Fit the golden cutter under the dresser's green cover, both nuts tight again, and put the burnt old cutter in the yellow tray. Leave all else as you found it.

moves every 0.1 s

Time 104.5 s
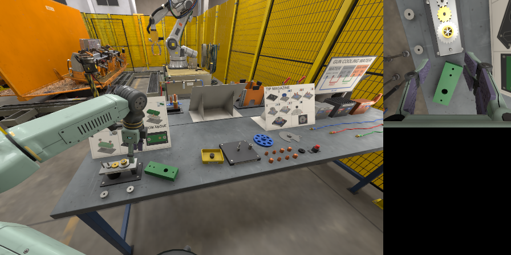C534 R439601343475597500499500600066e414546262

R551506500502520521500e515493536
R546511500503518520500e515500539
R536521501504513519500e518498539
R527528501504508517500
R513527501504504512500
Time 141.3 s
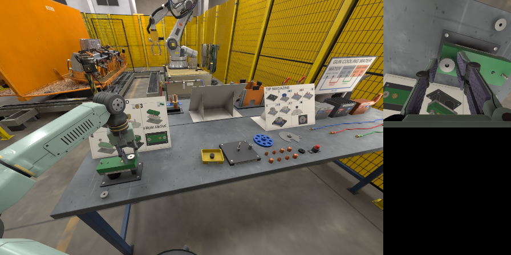C534 R430606344500600500417500445035e407562258

R500500500500437500500
R499499500500436500500
R500500500500435500500
R500500500500437500500
R500500500501436500500e502494498
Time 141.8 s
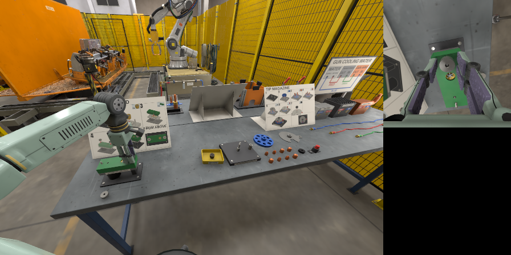C534 R430606344500600499514500401035e410552257

R500500500501436500500
R500500500500436500500e499503500
R500499500500436500500e500501501
R500500500500437500500e499503501
R500500500500438500500e500500500
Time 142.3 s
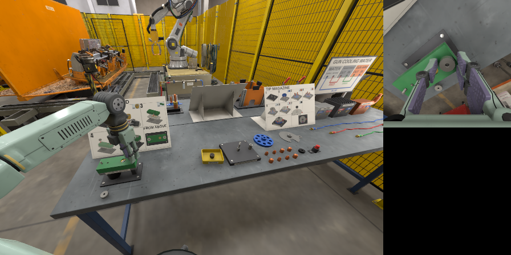C534 R430606344500600500595500469035e410552256

R500500500500437500500e501497500
R500500500500436500500e500500500
R500500500500437500500
R500500500500436500500e499503500
R500500500500436500500e500500500
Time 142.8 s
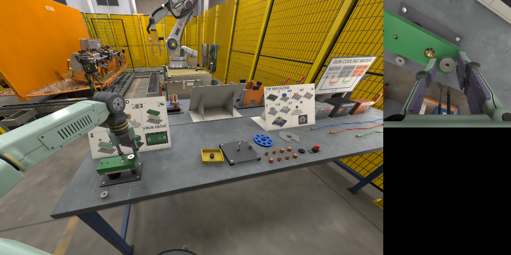C534 R430606344500600500569500572035e410551256

R500501500500436500500e499503500
R500500500500436500500e500499500
R500500500500436500500e499503500
R500500500500437500500e500500500
R500500500500442500483
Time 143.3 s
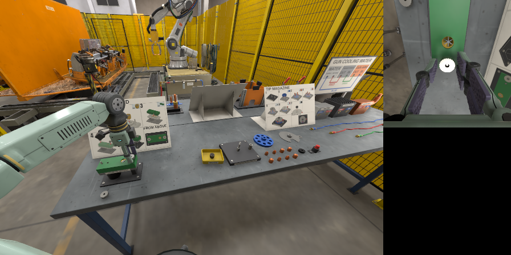C534 R430606344500600500464500593035e410552256

R500499500500462500500
R500500500
R500501500500497500500
hold
hold
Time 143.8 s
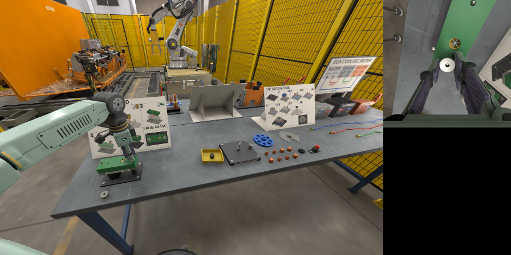C534 R430606344500600500443500582025e411549256

R500501501500501500493
hold
hold
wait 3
R500501501500521500500e496510501
R500501501500543500500
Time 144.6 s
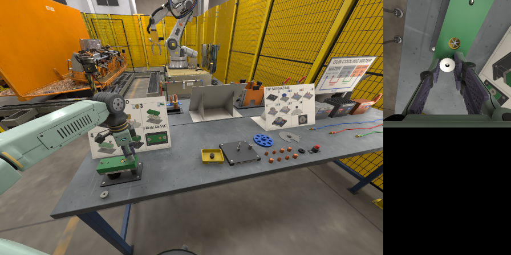C534 R430606344500600500452500588025e410551256

R500501501500554500500
R500501501500556500500
R500501500500556500500
R500501500500555500500
R500501500500555500500
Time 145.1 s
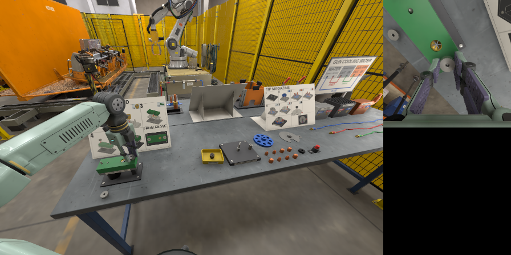C534 R430606344500600500544500590025e408558257

R500501500500556500500
R500501500500556500500e499504501
R500501500500554500500
R500501500500554500500
R500501500500554500500e500500500
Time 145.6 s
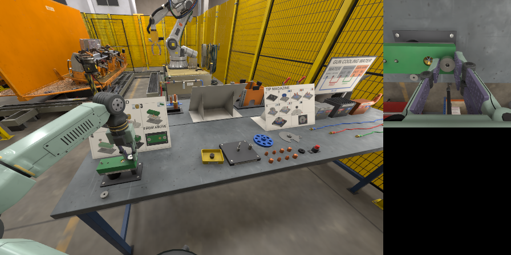C534 R430606344500600500599500513025e407563258

R501501500500555500500e501495498
R500501500500554500500
R500501500500555500500e499505501
R500501500500554500500e501496499
R500501500500555500500
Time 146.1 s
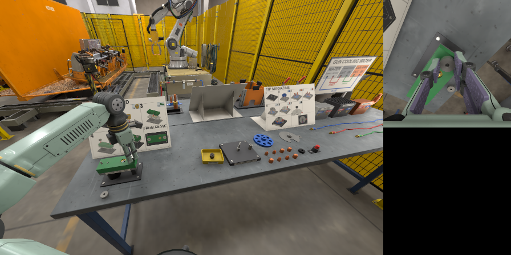C534 R430606344500600500568500426025e407562258

R500501500500556501500
R500501500500555501500e500499499
R500501500500554500500e501494498
R500501500500555500500
R500501500500553500500e499503500
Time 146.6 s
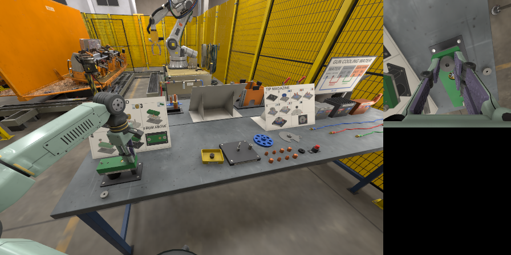C534 R430606344500600500478500403025e407562258

R500501500500543500500e501495498
R500501500500531500500
R499501500500523500500
R499501500500522500500
R499501500500522500500
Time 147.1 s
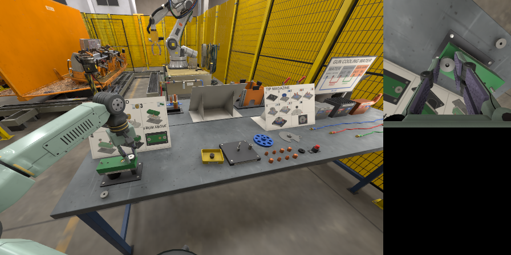C534 R430606344500600500428500431025e407562258

R500501500500523500500
R500501500500523500500
R500501500500523500500e501496499
R499501500500522500500e502489497
R499501500500521500500
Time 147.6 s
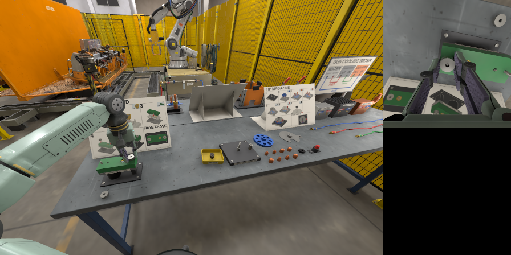C534 R430606344500600500407500464025e407561258

R500500500500498500500e500501501
hold
hold
hold
hold
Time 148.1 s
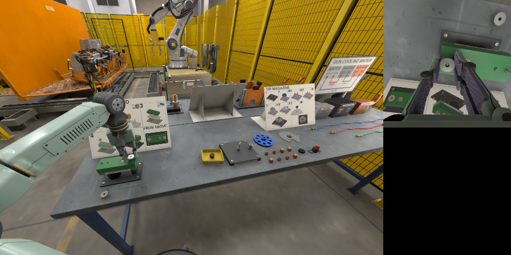C534 R430606344500600500407500462025e407561258

R500500500500500500515
hold
hold
hold
hold
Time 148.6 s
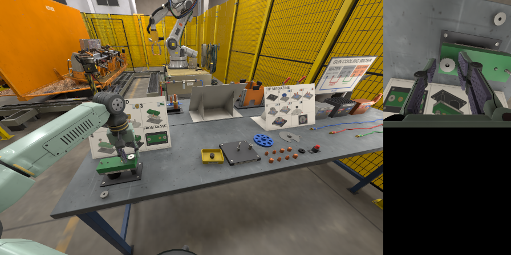C534 R430606344500600500407500463040e407561258

R500493500
R500485500500499500504
R495483494500493500500
R489487486500484500500
R480494474500471500500
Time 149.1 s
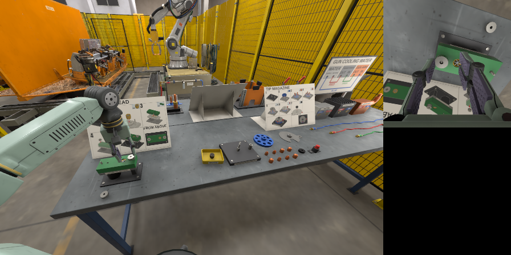C534 R427600340500600500414500449044e408558255

R473499465500461500500
R469503459500455500500
R468505458500453500500
R471509461500453500500e505493456
R475515466499454500500e506494462
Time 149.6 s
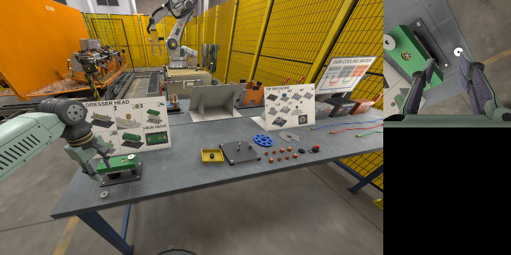C534 R412603320500600501477501403044e408555232

R482527476499460499500e504500473
R489538487500468499500
R496537495500478500500
R498527498500486501500
R500513500500493501500
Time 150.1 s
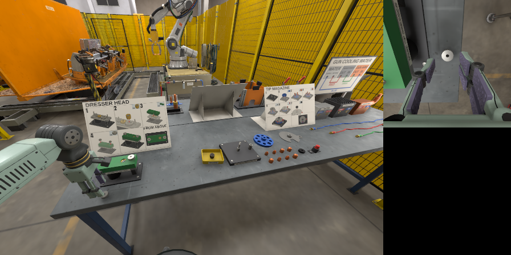C534 R408618315500600500520500402044e409558224

R500506500500497500500
hold
hold
R500507500
R500514499
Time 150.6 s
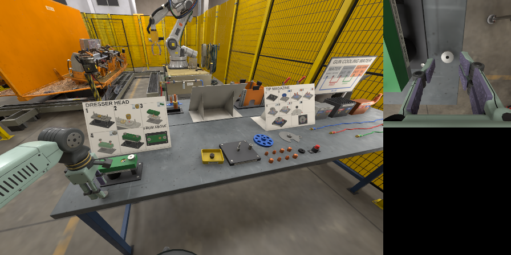C534 R408621315500600500523500403044e409559224

R500518499
R500517499
R501516500
R500514500
R500508500
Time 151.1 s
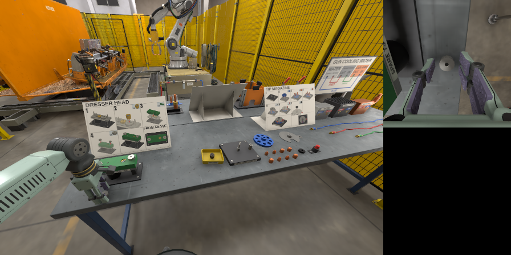C534 R409629314500600500523500403044e408563224

hold
R500500500
R500500500500500500475
hold
hold
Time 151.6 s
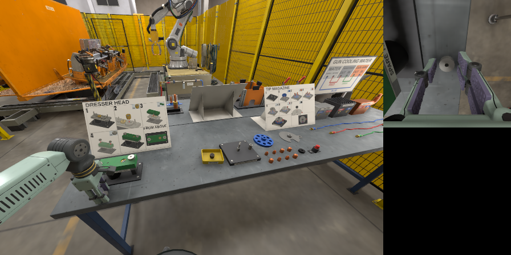C534 R409629314500600500523500403035e408563224

hold
hold
hold
hold
hold
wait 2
